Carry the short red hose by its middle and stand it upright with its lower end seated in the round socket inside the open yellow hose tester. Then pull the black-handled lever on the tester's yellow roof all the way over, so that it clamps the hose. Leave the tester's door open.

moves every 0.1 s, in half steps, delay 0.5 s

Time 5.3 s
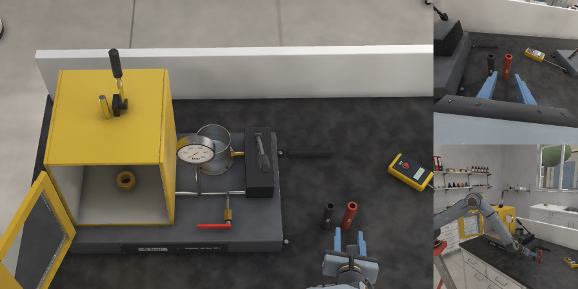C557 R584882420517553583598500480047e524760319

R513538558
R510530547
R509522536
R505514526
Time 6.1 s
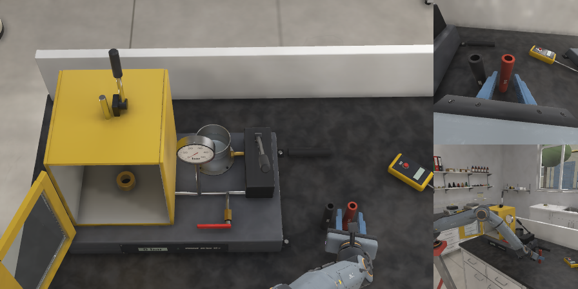C557 R590899444516553583598501480047e527785332

R502500499500500500460
R500500500500500500460
R500500500
R500500500500500500460
R500500500500502500475
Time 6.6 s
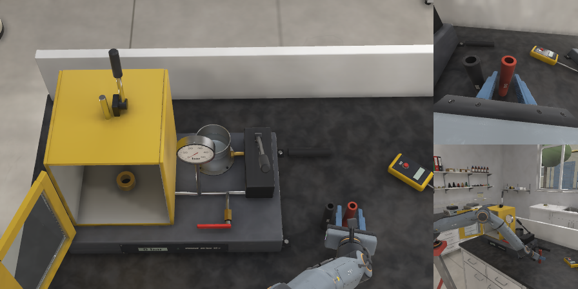C557 R591900446517553583598500480047e527787333

hold
hold
hold
hold
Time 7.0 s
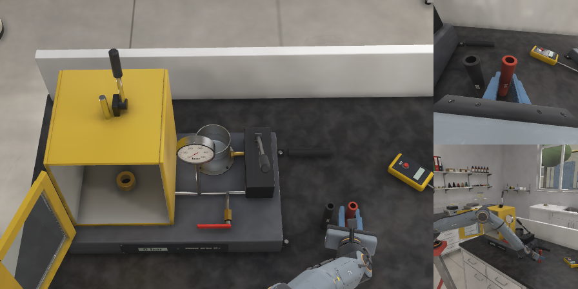C557 R591900446517553583598500480025e527787333

hold
R500482497
R499462496
R498440491
R498426484
R494416472
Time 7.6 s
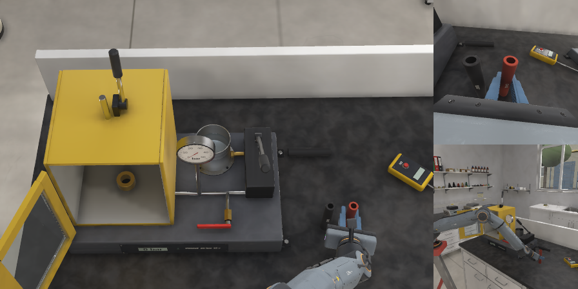C557 R591900446517553583598500479025e527787333

R490416463500498500500
R490424463
R492436466
R494454475
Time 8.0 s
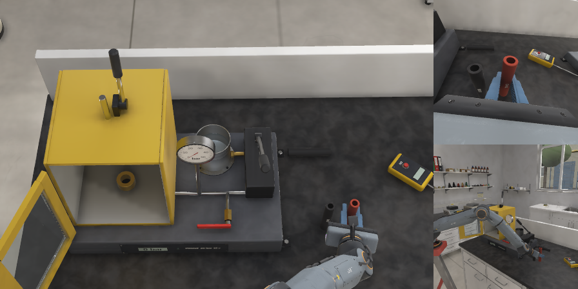C557 R590890444518553583598500479025e525777330

R497470482
R500486493
hold
hold
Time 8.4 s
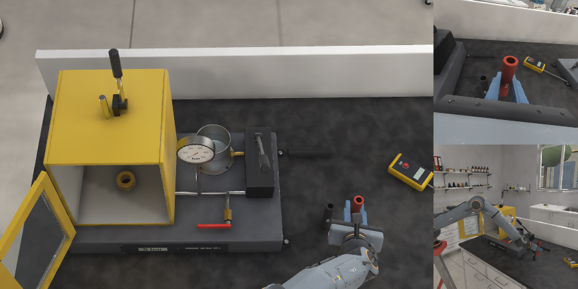C557 R589873436517553583598500479025e521761323

hold
R478498494
R454498489497498500500
R429496485496496501500
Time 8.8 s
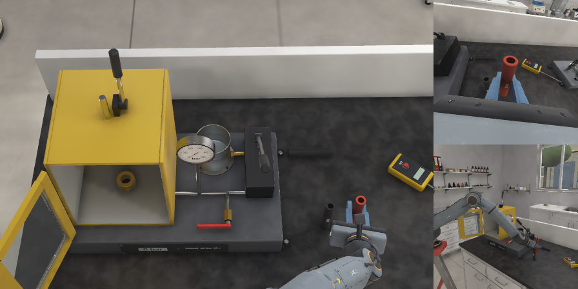C557 R588867433517553583598500480025e520758321

R413496480496494501500
R399496478496492501500
R395496479497492502500
R392498478497492502500
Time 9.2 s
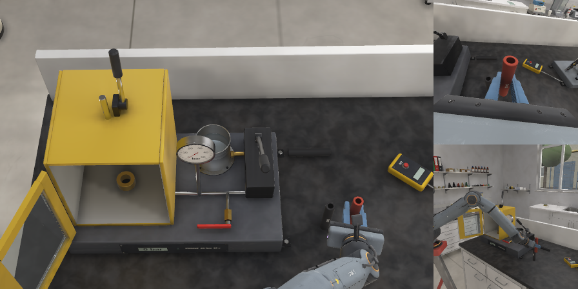C557 R583867432517553583598500480025e518755320

R392498478497492502500
R393498480497492502500
R392498483497492500500
R392498483497492500500
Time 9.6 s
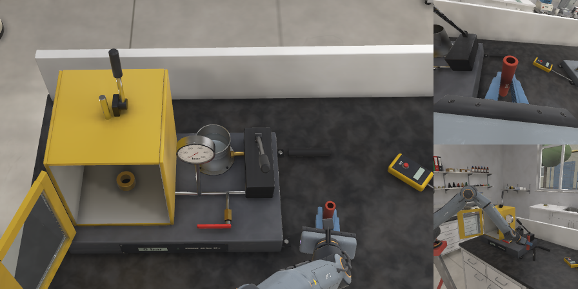C557 R565867428513556582599500484025e511748319

R392498483498492501500
R394498484498492501500
R392500485498490501500
R392500485498490501500
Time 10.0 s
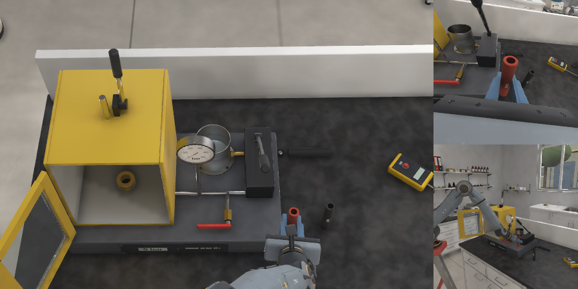C557 R542866423509558581599500489025e500739317

R392500488498492501500
R390500489498492501500
R391500491498492501500
R392500493498492501500
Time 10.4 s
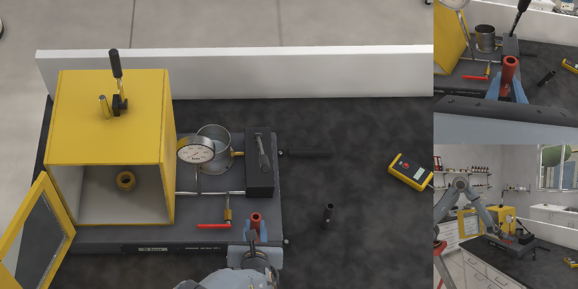C557 R518866419505559581600500494025e489733316

R392500498498492501500
R392500503500492500500
R392502508500492500500
R394502519501492502500
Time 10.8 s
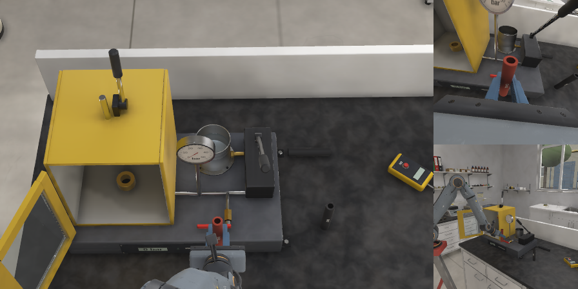C557 R494866417500560580600500500025e478729315

R397500529501492502500
R406500545503494500500
R411500558503496500500
R421498571506498501500
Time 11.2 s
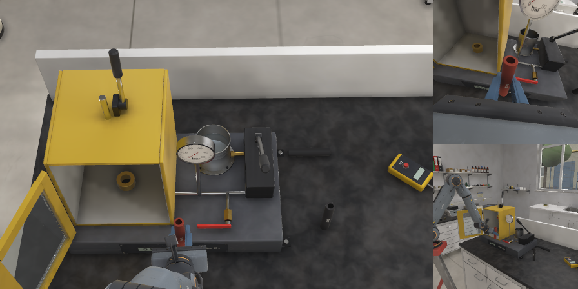C557 R467866417495560580600500506025e464728316

R431496581506500501500
R447498589506500501500
R459498595506502501500
R469498603506504501500
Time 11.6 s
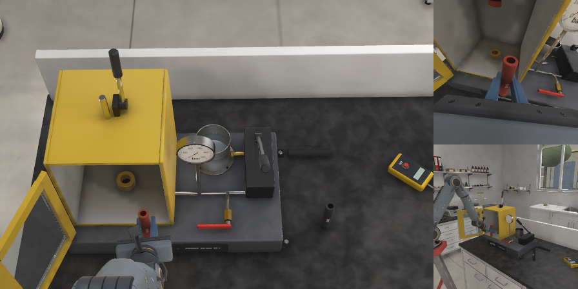C557 R448866425492559580600500510025e456729319

R479496603507504500500
R490496594
R495498581
R500498560
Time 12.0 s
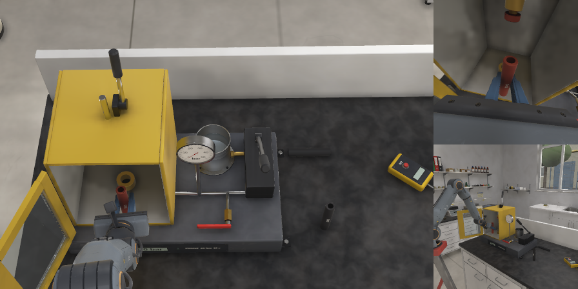C557 R433866443492556582600500510025e448736327

R500498540
R501498522
R501500512
R502498506
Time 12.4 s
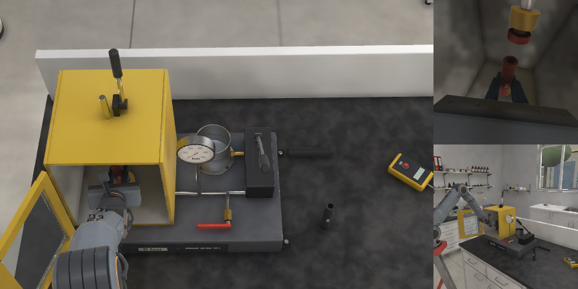C557 R429866466493554584600500508025e444747339

R501498502
hold
hold
R504508492
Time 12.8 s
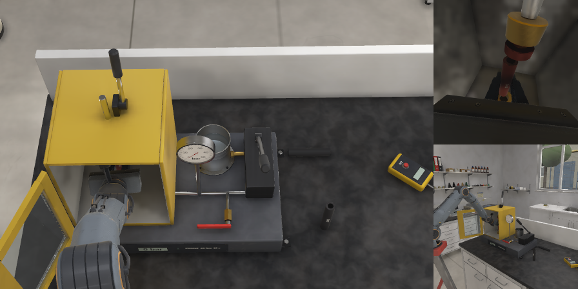C557 R428866473493553584600500508025e444750342

R509516486
R508520487
R504522492
R502520496
R502520499
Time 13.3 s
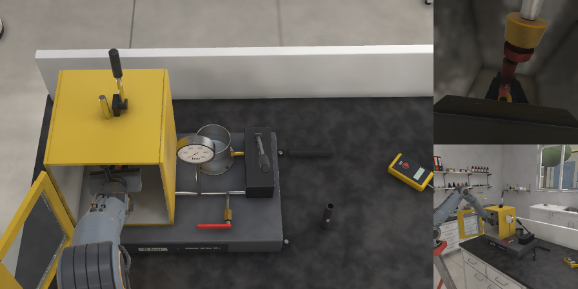C557 R429866473493553584600500508025e445750342

R500524500
R500528500
R500526500
R500524500
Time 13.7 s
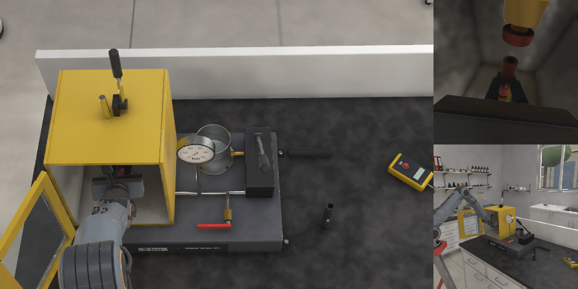C557 R430870470493553584600500508025e445752343

R502514499
hold
hold
R502506499500500500527
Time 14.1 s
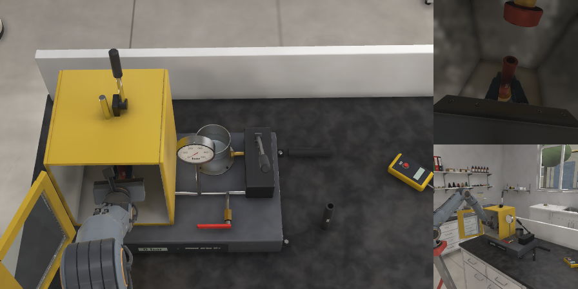C557 R430875470493553584600500508025e444755345

hold
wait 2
R500502500
hold
hold
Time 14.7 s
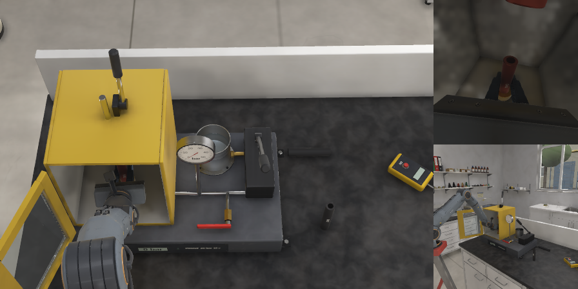C557 R430878470493553585600500508025e444756346

hold
R500496480
R503492458
R505486439
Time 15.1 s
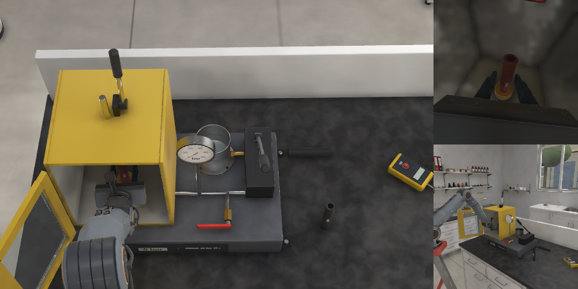C557 R430878470493553585600500508052e444757347

R506486428
R505474416494500499500
R506462411492498499500
R505446416492496499500
R507434422490496500500
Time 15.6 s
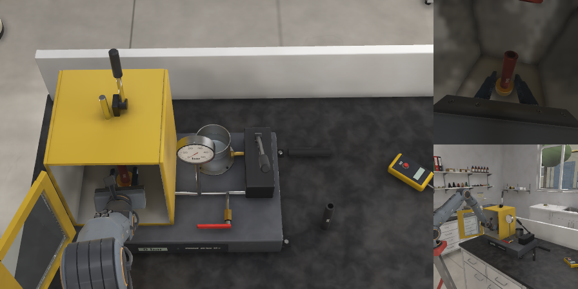C557 R430878466493553585600500508052e444754345

R509424431493496500500
R509418438496496501500
R510412443
R511408447
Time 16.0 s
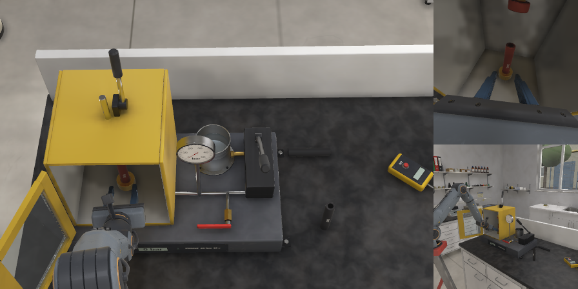C557 R432872448493555583600500508052e445742335

R509406456
R510404460498500501500
R509402466
R509400471
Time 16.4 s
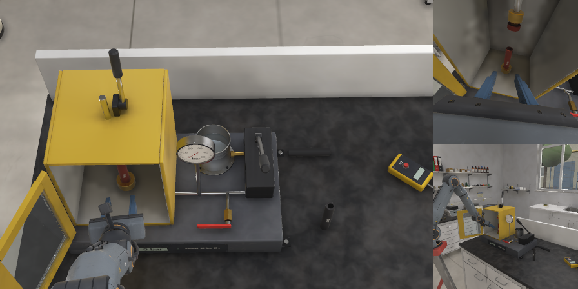C557 R434853431490559580599501512052e450724310

R508396481
R510396493500502500500
R510400510497504500500
R508400524497504500500
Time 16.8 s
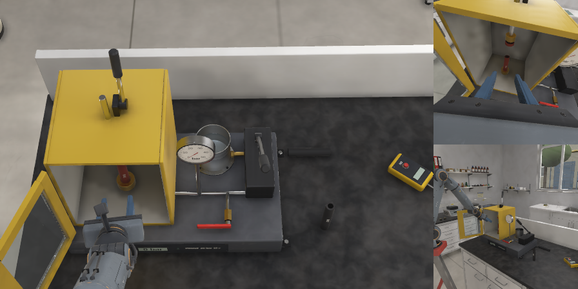C557 R435835422490559580599501512052e452717292

R507406540497504500500
R508410554497504500500
R508420564497504500500
R507426570496504498500
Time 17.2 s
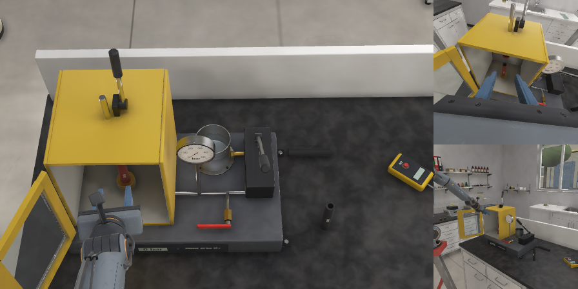C557 R437813417490559580599502511052e455713273

R506428578496506498500
R507434580496506498500
R506438578494506499500
R506442575497506500500
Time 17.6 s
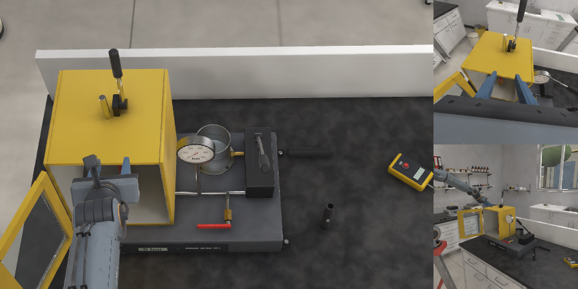C557 R439791425492561579600502508052e455712270

R505454561499504498500
R504466542499504498500
R501478529
R500486517
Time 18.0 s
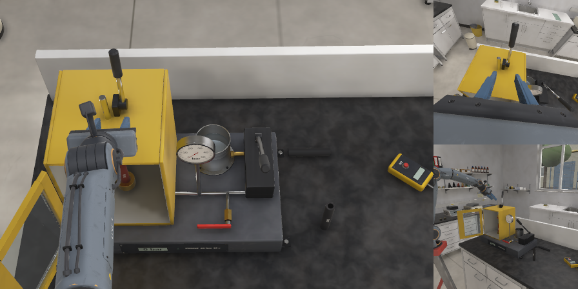C557 R440776442496565576600501505052e454714283

R502494509
hold
hold
hold
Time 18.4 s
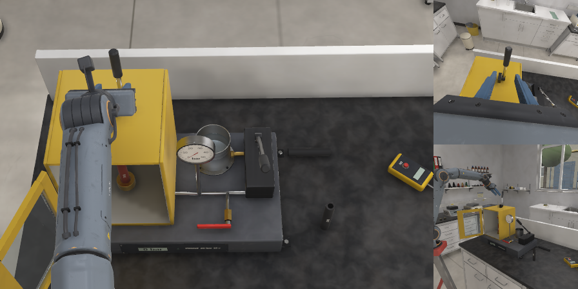C557 R441766455499567574600500501052e453718297

R499506516
R498514534
R497522550
R497522557
